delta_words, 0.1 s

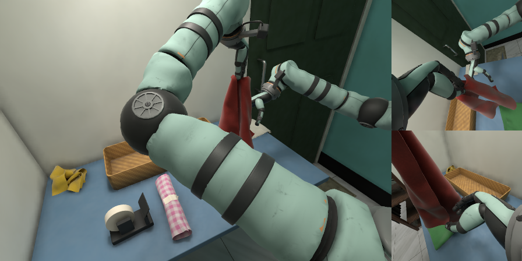R 151 371 576, -23 60 -77, -86 24 44, 30, tips 13 18 104, 18 60 105, 3 60 105. L 105 198 552, 0 100 0, -40 -1 -92, 0, tips 13 -28 104, 18 -39 104, 4 -41 104. Base. Camera 1370, -5 56 83, 100 8 0

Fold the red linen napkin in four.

R left 1 down 2 near 3 tipaway 0 open 1t500500500i500500500m500501500 L right 0 tipaway 0t503479491i498512494m500505497 B500500500
